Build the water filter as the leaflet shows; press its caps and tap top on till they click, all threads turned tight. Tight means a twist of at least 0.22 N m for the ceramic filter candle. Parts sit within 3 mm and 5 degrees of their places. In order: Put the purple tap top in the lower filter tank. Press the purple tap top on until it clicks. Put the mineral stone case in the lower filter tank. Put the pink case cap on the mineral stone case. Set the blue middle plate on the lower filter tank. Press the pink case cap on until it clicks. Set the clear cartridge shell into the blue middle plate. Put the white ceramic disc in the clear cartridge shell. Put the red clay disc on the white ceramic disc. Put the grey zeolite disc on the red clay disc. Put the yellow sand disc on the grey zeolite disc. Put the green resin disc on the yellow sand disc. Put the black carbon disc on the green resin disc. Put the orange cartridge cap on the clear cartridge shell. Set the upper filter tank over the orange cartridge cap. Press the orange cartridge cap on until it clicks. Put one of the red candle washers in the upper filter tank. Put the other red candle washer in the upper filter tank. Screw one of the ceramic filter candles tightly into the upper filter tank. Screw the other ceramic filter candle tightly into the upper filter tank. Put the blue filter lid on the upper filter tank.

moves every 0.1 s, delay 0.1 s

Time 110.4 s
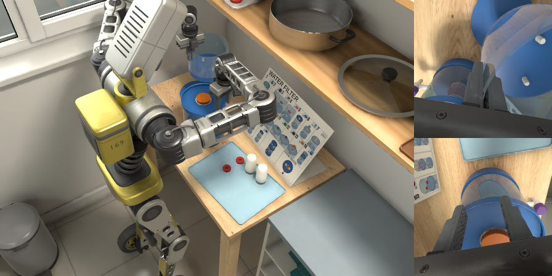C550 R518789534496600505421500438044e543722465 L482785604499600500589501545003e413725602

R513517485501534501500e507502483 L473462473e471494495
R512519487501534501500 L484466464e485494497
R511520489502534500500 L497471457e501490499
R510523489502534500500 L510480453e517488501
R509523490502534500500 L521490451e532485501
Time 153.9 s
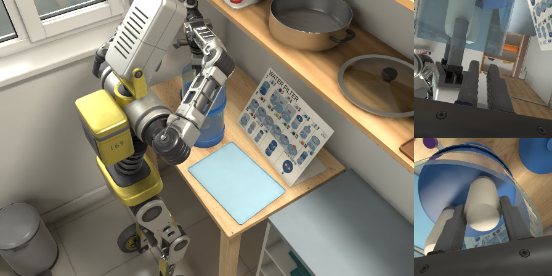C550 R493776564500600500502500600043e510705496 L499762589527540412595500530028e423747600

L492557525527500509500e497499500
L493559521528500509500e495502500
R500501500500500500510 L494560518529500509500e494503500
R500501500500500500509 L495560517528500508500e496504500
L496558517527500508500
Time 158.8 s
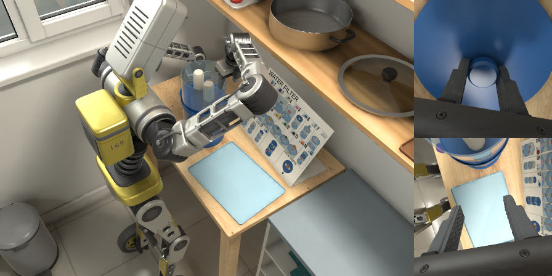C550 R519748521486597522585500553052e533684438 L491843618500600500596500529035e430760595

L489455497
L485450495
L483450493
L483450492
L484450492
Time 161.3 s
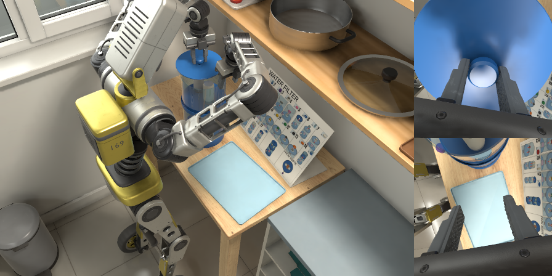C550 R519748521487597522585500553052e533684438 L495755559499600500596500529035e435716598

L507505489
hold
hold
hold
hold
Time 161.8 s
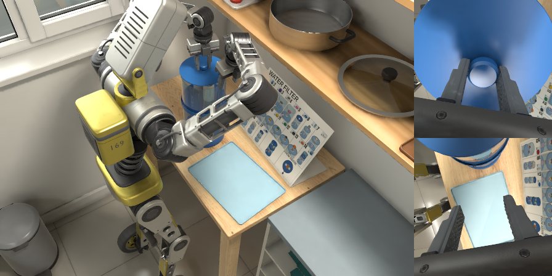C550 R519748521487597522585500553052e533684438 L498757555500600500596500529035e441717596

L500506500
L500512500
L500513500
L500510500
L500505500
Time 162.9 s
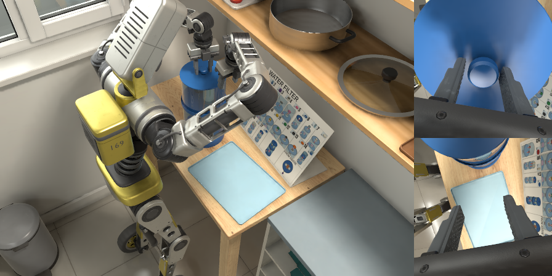C550 R519748521487597522585500553052e533684438 L498763555500600500596500529044e440720597

L500492500e500493499
L500479500e501486497
L491469503
L476467510
L462474517e460485507
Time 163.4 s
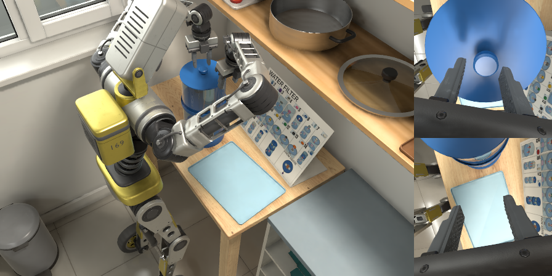C550 R520748521486597522585500553052e533684438 L495753556500600500596500529044e439715596

L453487520e450492508
L452499519e448505508
L456506518
L465507515
L475506510
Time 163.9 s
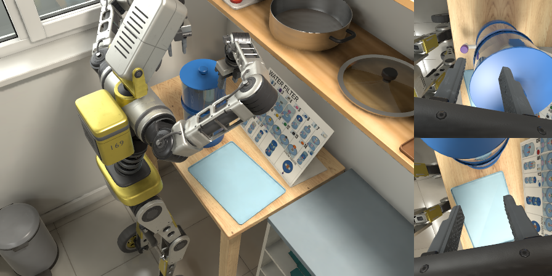C550 R519748521486597522585500553052e533684438 L471749566501600500596500530044e413715600

L486503506
L495501502
hold
hold
hold
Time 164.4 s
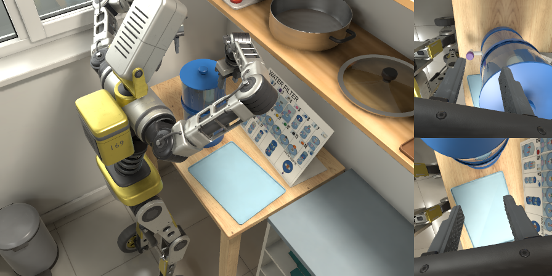C550 R519748521486597522585500553052e533684438 L466750568500600500596500529044e405718600

hold
hold
hold
hold
hold
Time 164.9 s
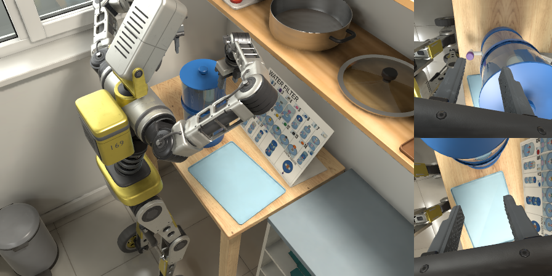C550 R519748521487597522585500553052e533684438 L466750568500600500596500529044e405718600

hold
hold
hold
hold
hold
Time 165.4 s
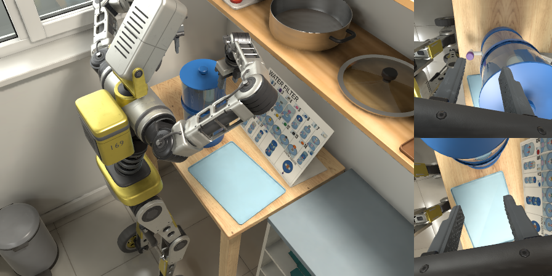C550 R519748521487597522585500553052e533684438 L466750568500600500596500529044e405718600

done
